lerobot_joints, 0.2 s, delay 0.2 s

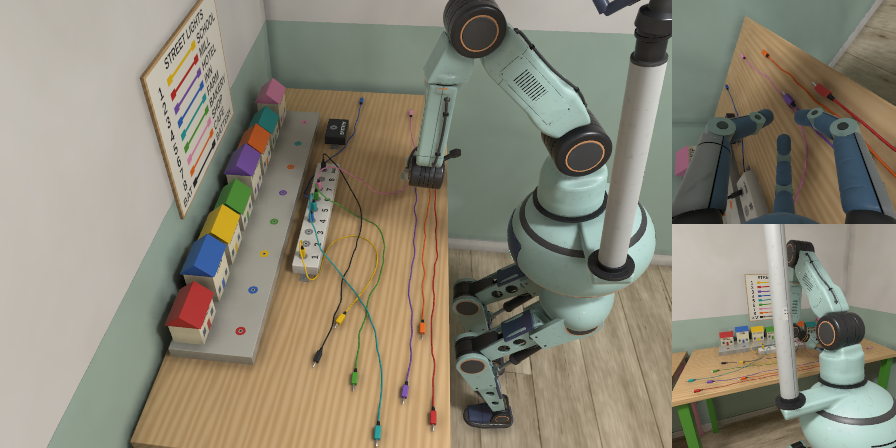R joints -10 28 138 -81 57 -3, 286 -150 838, 3 -82 -58, 0 58 -82, 29, tips 0 -22 147, 19 11 147, -20 11 147. Torso joints 211. Base. Camera 329 1078 1790, 11 -71 -69, -99 -13 -2
{"j1.pos": -9.6, "j2.pos": 28.0, "j3.pos": 138.5, "j4.pos": -80.6, "j5.pos": 56.9, "j6.pos": -2.7, "grip.pos": 20, "thumb_x.pos": 0.0, "thumb_y.pos": -22.4, "thumb_z.pos": 146.9, "index_x.pos": 18.8, "index_y.pos": 11.5, "index_z.pos": 146.6, "middle_x.pos": -19.7, "middle_y.pos": 11.2, "middle_z.pos": 146.6, "t1.pos": 210.7, "forward.pos": 0.0, "left.pos": 0.0, "turn_left.pos": 0.0}

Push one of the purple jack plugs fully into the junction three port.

{"j1.pos": -8.3, "j2.pos": 31.3, "j3.pos": 137.3, "j4.pos": -83.3, "j5.pos": 56.4, "j6.pos": -0.9, "grip.pos": 20, "thumb_x.pos": 0.0, "thumb_y.pos": -23.2, "thumb_z.pos": 146.4, "index_x.pos": 19.3, "index_y.pos": 11.4, "index_z.pos": 146.6, "middle_x.pos": -20.3, "middle_y.pos": 11.5, "middle_z.pos": 146.5, "t1.pos": 210.7, "forward.pos": 0.0, "left.pos": 0.0, "turn_left.pos": 0.0}
